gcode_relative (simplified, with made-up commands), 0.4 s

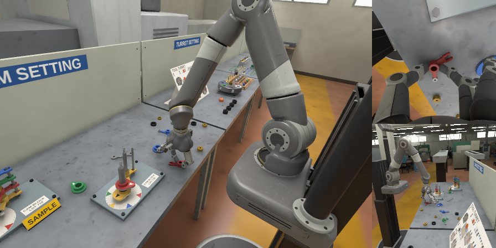R 426 14 876, 2 -13 -99, 98 -18 4, 22, tips 0 -24 175, 30 117 163, 0 21 177, -30 114 166. Base. Camera 37 608 1482, 47 -73 -50, -81 -58 9

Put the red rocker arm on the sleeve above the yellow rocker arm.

G91 G1 X0.0 Y0.1 Z1.7 A0.0 B0.0 C0.0 S7.2
M100 (thumb) 0.0 1.7 -0.7
M100 (index) 0.0 -9.6 6.5
M100 (middle) 0.0 -1.4 -0.6
M100 (ring) 0.0 -5.9 4.3
